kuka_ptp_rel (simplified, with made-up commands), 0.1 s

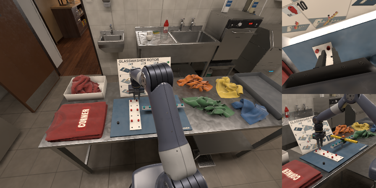R joints -12 57 59 0 64 12, 625 120 59, 0 0 -100, 0 -100 0, 22. Torso joints 527. Base. Head -6 45. Camera 23 146 705, 70 -7 -71, -10 -100 0

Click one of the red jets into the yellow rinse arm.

PTP_REL {A1 0.00, A2 0.19, A3 -0.22, A4 0.00, A5 0.03, A6 0.00}
